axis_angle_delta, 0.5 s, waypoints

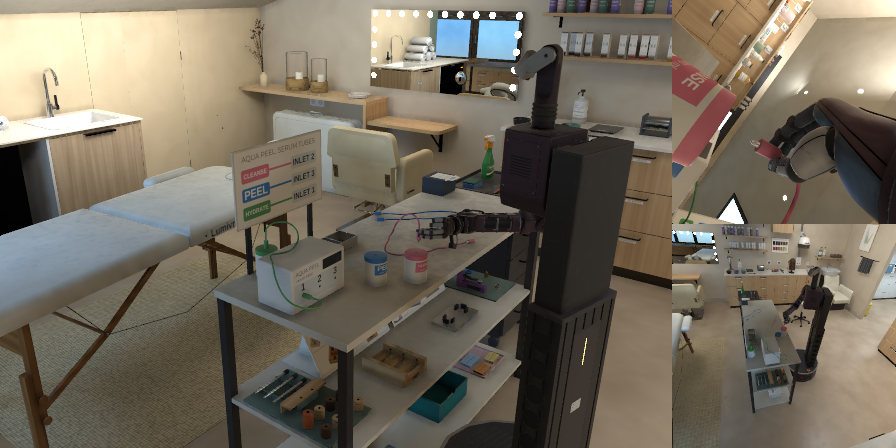R 327 158 1024, 52 85 3, -84 51 19, 8, tips 11 27 105, 21 47 106, 6 47 105, -9 36 47, -18 35 43. Base. Camera -903 1425 1713, 74 -57 -35, -61 -79 0

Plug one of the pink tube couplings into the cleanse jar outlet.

position: 0.2 0.1 -0.6; rotation: 0.93 0.37 -0.01 0.4; gripper: 0.0; thumb: 0.3 2.1 -0.8; index: -0.3 -1.1 -0.4; middle: -0.1 -0.9 -0.5; ring: 0.0 0.0 0.0; little: 0.0 0.0 0.0
base: 0.0 0.0 0.0
